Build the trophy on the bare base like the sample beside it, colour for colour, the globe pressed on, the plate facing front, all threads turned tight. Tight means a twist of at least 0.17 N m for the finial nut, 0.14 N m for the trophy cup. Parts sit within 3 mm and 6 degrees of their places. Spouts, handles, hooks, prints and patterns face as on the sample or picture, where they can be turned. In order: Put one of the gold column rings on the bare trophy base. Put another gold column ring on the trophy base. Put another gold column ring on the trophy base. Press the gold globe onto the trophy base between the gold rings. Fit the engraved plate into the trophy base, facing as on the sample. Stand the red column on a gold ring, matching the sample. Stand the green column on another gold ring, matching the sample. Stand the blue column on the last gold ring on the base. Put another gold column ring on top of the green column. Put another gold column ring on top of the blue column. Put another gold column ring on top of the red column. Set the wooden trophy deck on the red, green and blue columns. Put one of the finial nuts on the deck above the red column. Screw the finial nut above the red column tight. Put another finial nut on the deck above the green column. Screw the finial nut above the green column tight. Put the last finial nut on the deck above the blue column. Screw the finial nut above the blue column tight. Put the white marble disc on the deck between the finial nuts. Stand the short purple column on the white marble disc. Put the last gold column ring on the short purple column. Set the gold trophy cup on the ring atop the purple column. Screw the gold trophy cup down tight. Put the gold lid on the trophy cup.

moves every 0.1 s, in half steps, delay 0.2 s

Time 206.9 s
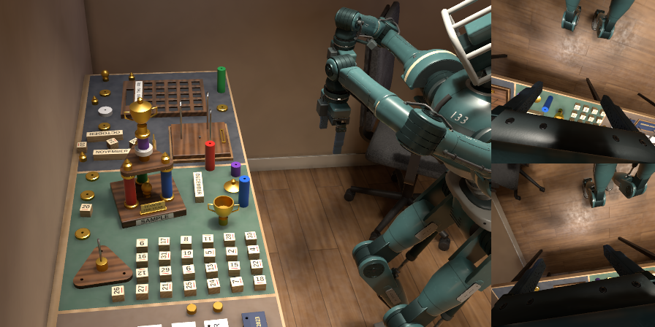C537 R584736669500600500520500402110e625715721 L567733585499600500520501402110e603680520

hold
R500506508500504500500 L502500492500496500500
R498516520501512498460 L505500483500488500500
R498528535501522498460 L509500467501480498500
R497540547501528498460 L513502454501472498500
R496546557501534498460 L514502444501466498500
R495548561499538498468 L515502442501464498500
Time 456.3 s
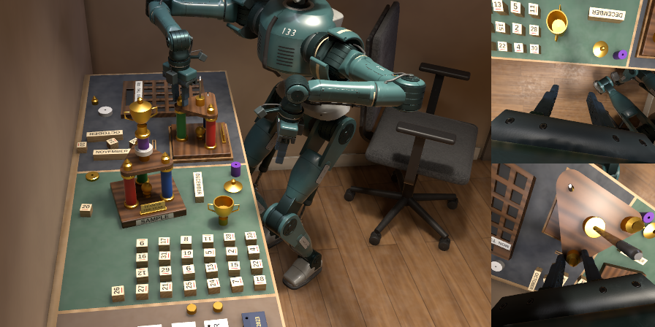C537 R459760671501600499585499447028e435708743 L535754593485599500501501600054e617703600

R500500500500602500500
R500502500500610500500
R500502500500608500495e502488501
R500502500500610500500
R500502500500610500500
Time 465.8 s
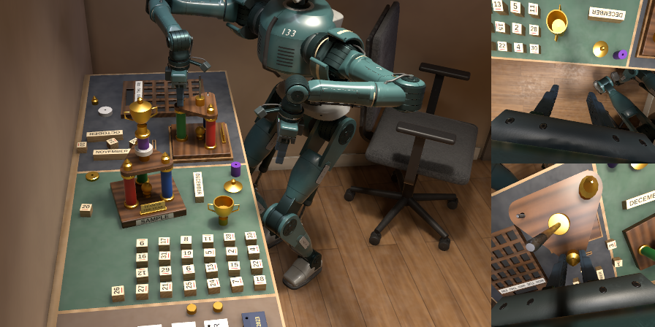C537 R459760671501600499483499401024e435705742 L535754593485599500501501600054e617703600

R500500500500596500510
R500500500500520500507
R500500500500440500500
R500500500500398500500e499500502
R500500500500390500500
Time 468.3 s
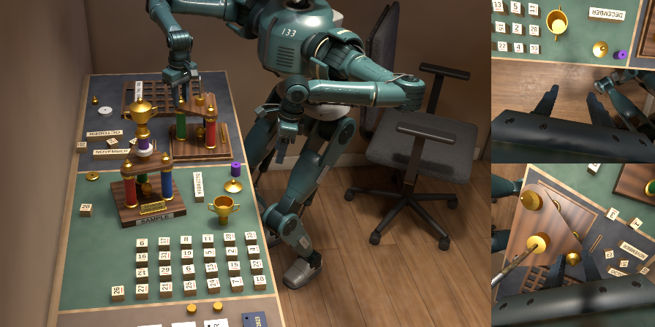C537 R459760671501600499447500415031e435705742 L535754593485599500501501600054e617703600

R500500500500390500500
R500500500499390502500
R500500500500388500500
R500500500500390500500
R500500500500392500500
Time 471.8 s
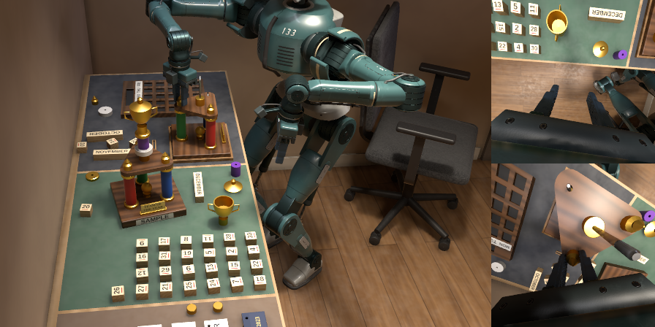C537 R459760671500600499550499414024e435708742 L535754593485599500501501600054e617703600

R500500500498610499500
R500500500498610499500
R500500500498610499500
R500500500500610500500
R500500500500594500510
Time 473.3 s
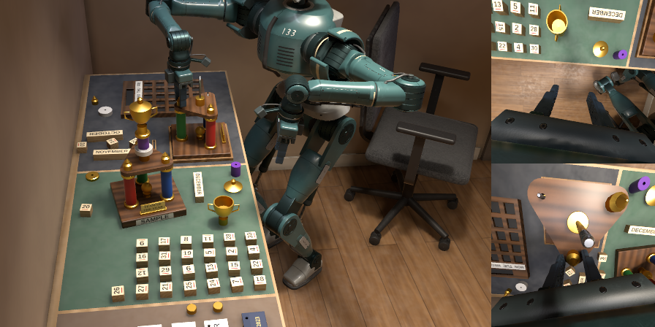C537 R459760671501600499560499420032e435708743 L535754593485599500501501600054e617703600

R500500500500480500500
R500500500501560498500
R500500500500602500500
R500500500500610500500
R500500500500610500495e502486501
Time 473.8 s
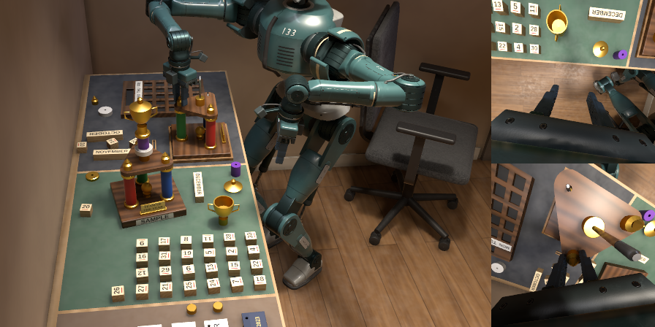C537 R459760671500600499550499414025e435708743 L535754593485599500501501600054e617703600

R500500500501610498500
R500500500501610498500
R500500500500610500500
R498500499500612500500
R498500499500600500510
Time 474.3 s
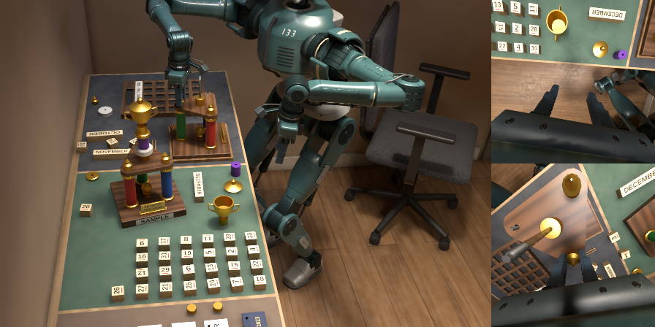C537 R459760671501600499462500407024e435705742 L535754593485599500501501600054e617704600

R500500500500548500507
R500500500500496500500
R500500500500468500500
R500500500500464500500
R500500500500464500500
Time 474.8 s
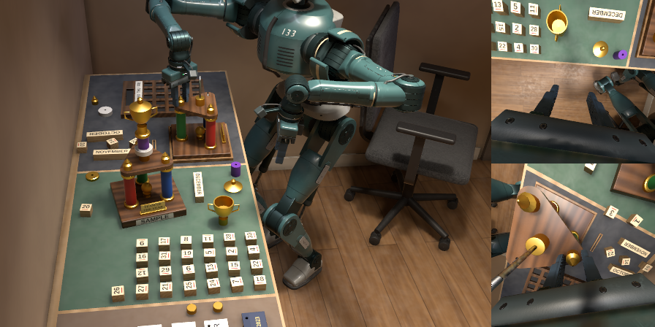C537 R459760671501600499438500422031e435705742 L535754593485599500501501600054e617704600

R500500500500458500500e500496500
R500500500500432500500
R500500500500406500500
R500502500500392500500
R500500500500390500500
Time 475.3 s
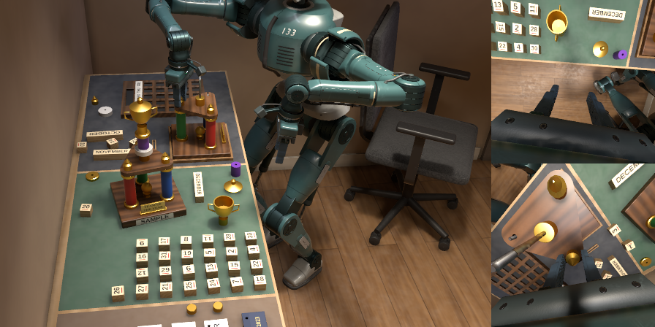C537 R459760671501600499484499401031e435706742 L535754594485599500501501600054e617703600

R500500500499390502500
R500500500499390502500e500500500
R500500500500390500500
R500500500500406500489
R500500500500480500500
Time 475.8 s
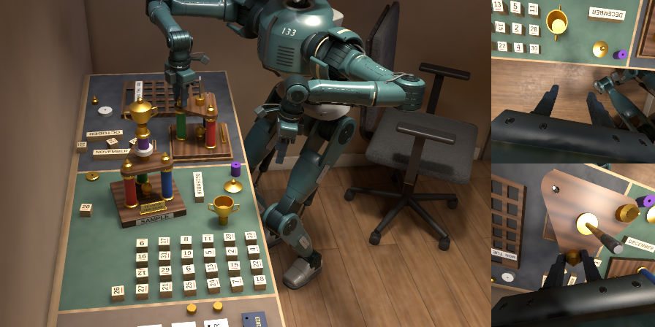C537 R459760671500600499576499434031e435707743 L535754593485599500501501600054e617703600

R500500500500562500500
R500500500500602500500
R500500500500610500500e502486499
R500500500501610498495
R500500500501612498500
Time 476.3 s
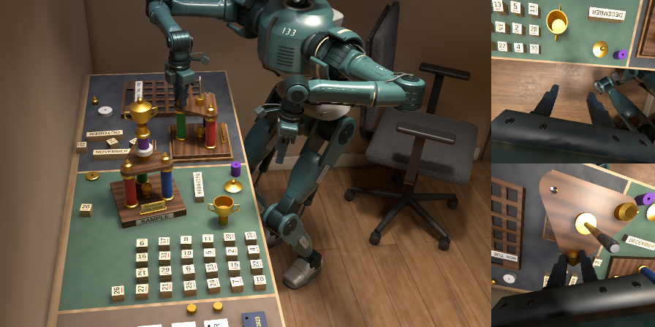C537 R458760671500600499542499409024e435707743 L535754594485599500501501600054e617703600

R500500500500610500500
R500500500500610500500
R500500500500612500500
R500500500500602500500
R501500498500564500500
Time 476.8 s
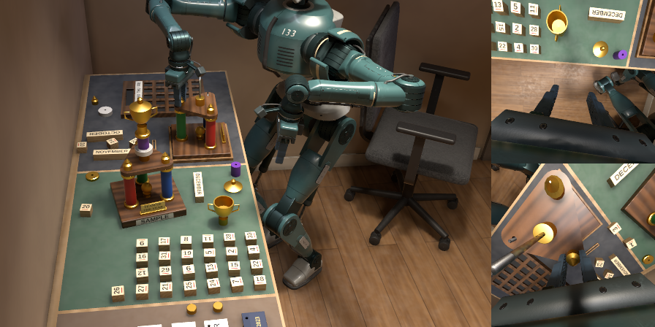C537 R459760671500600499445500417024e435705743 L535754593485599499501501600054e617704600

R501500498500524500500
hold
hold
R501500498500454500510e499496502
R501500498500410500507
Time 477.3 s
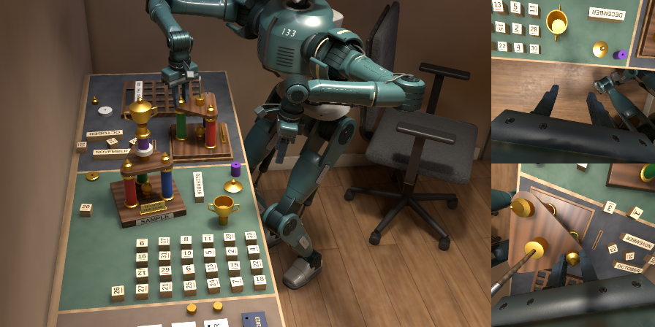C537 R459760671500600499425500434025e435705742 L535754594485599499501501600054e617704600

R500500500500390500500
R499500502500388500500
R499500502500388500500
R500500500500390500500
R500500500500390500500e501500498
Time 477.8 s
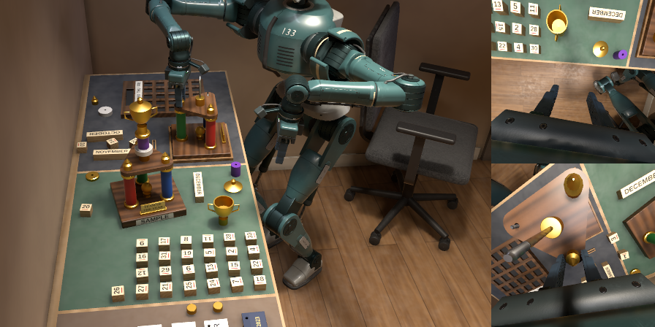C537 R459760671501600499515499401031e435707743 L535754594485599500501501600054e617703600

R500500500500392500500
R500500500499390502500
R500500500499404502489
R501500498500480500500
R500500500501562498500
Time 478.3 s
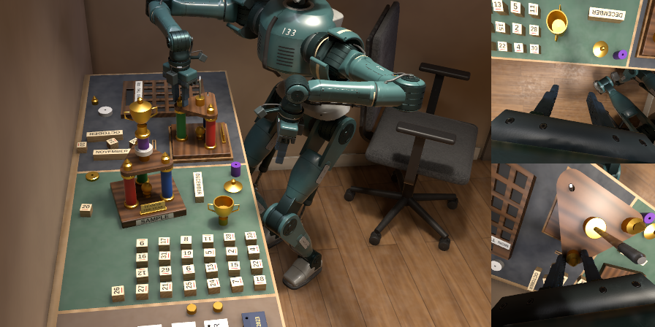C537 R459760671500600499585499448028e435708743 L535754593485599500501501600054e617703600

R500502500501602498500
R500502500500610500500e502486501
R500502500500610500495
R500502500500610500500
R500502500501610498500
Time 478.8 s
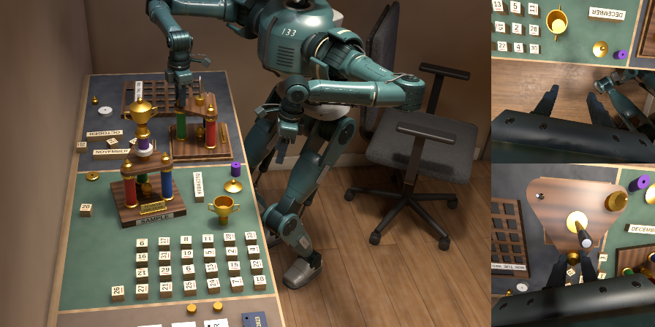C537 R459760671500600499523499403024e435706743 L535754594485599500501501600054e617704600

R500500500501610498500
R500500500500610500500
R500502500500596500510
R500500500500520500507
R500500500500440500500e500498500
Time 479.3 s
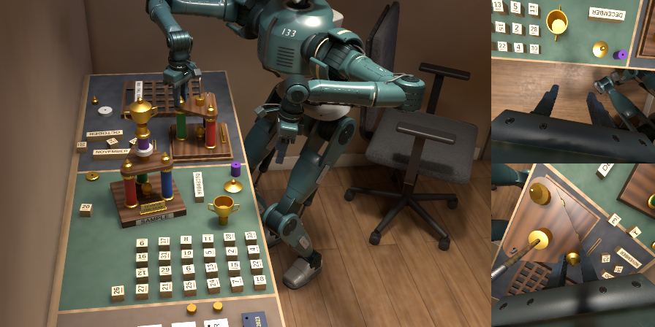C537 R459760671501600499432500426030e435705743 L535754593485599500501501600054e617704600

R500500500500398500500
R500500500500388500500
R500500500500390500500
R500500500499390502500
R500500500499390502500
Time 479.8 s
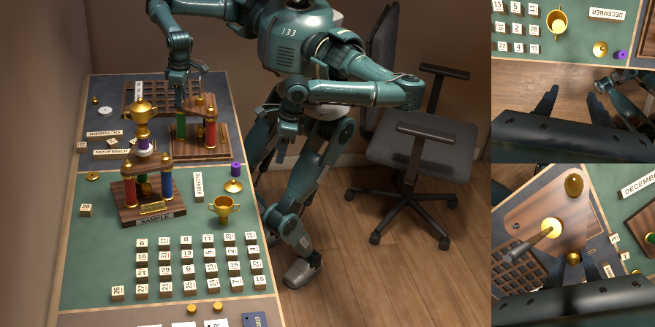C537 R459760671501600499515499401031e435707742 L535754593485599500501501600054e617703600

R500500500500390500500e500500500
R500500500500390500500
R500500500500404500489
R500500500500478500500
R499500498500560500500
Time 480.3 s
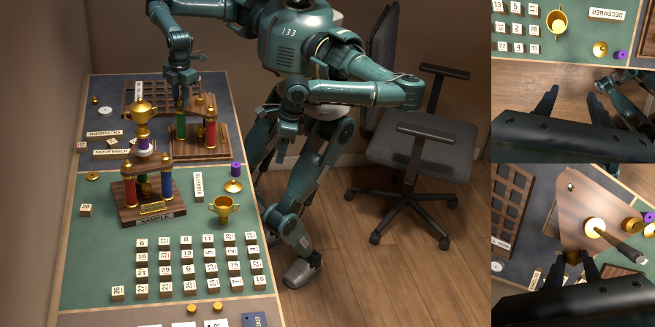C537 R459760671501600499585499447026e435708743 L535754593485599500501501600054e617703600

R499500498500602500500
R498500499500610500500
R498500499500612500495e502486501
R498500499500608500500
R500500500500480500500
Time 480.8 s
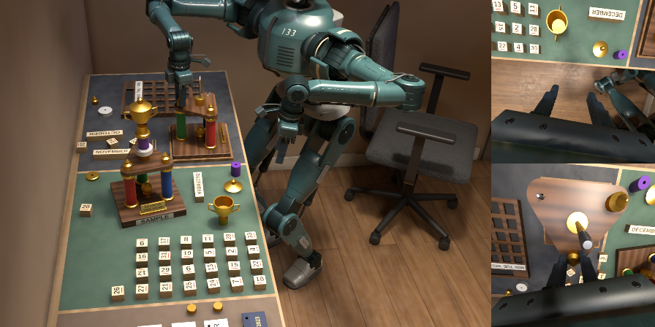C537 R459760671500600499523499403025e435707742 L535754593485599500501501600054e617703600

hold
R502500501
hold
hold
R502500501500512500490
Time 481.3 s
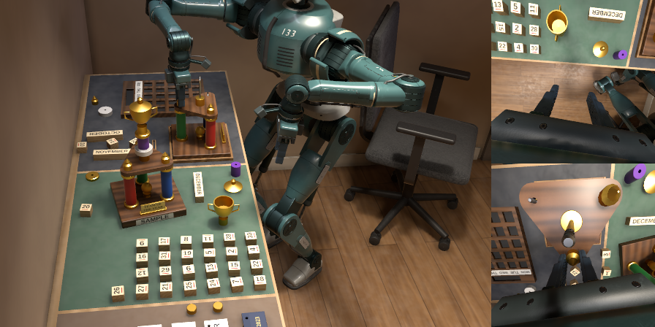C537 R458760671500600499531499405024e435707742 L535754593485599500501501600054e617704600

R502500501500520500500
R502500501500516500500
hold
hold
hold
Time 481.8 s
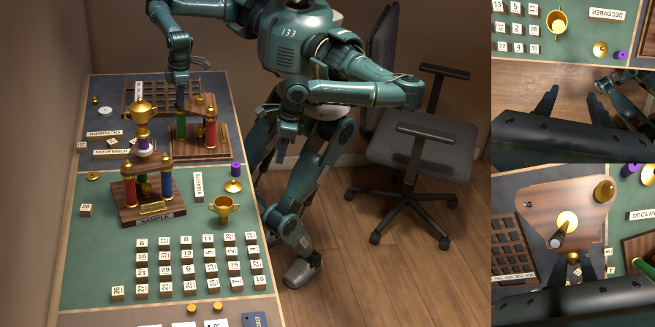C537 R458760671500600499522499403024e435707742 L535754593485599500501501600054e617704600

hold
R502500501500518500500
R502500501500532500500
R502500501500526500500
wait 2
R502500501498520499500
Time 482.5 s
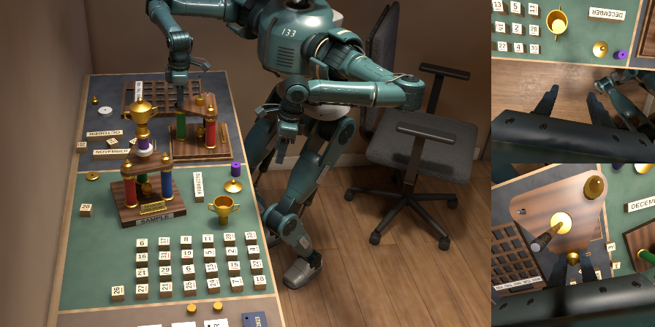C537 R458760671500600499508499400024e435707742 L535754593485599500501501600054e617704600

R502500501498534499500
R502500501501524498500
R502500501501510498500
hold
hold
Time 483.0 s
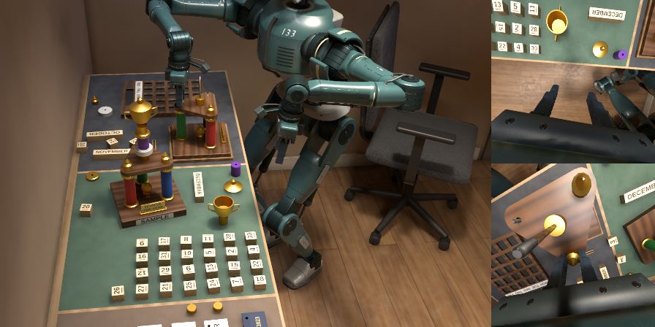C537 R458760671500600499493499400024e435707742 L535754593485599500501501600054e617704600

R502500501500512500500
R502500501500518500500
R502500501500514500500
hold
hold
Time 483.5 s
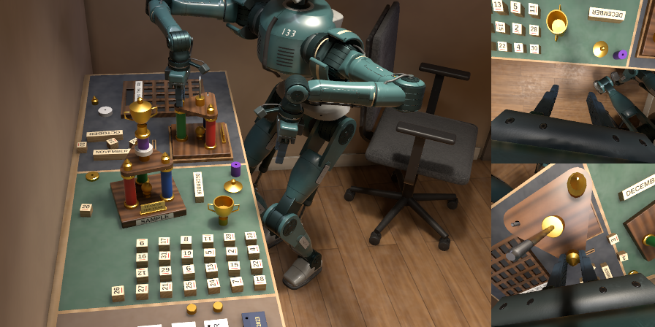C537 R459760671500600499486499401024e435707742 L535754593485599500501501600054e617704600

R500500500500506500500
R500500500500510500500
hold
hold
R500500500500504500514
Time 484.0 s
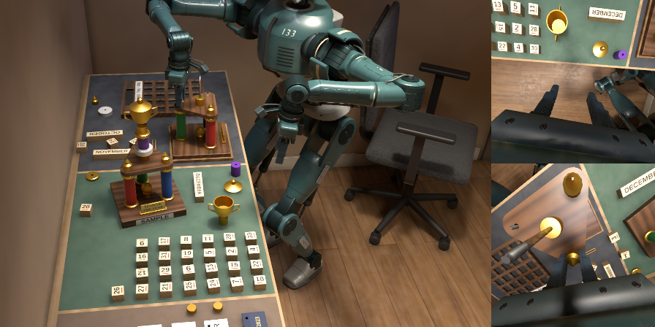C537 R459760671500600499482499402024e435706742 L535754593485599500501501600054e617704600

hold
hold
hold
R500496500
R500478500
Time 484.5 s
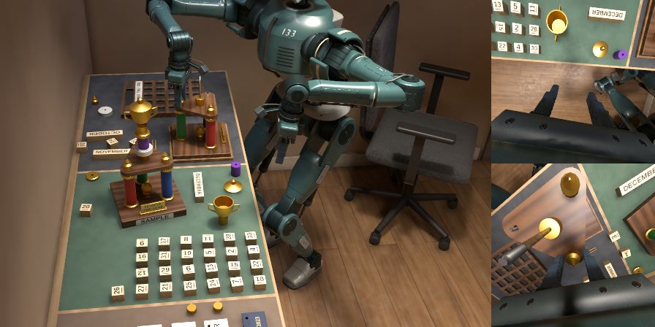C537 R459760671500600499481499402038e435706742 L535754593485599500501501600054e617704600

R500458500
R495452505501504498500
R484460512499510496504
R470484525500518494500
R459506534498526493500
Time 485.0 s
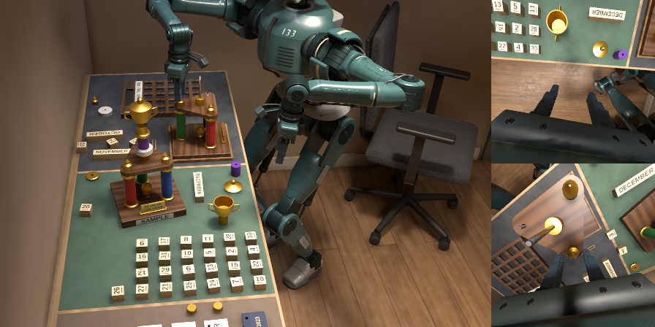C537 R458752672501600499479499402038e435703744 L535754593485599500501501600054e617704600

R449522541496532491500
R444526544496536491500
R441528546496538491500
R441528546495538490500
R441526546494536492500e505512564
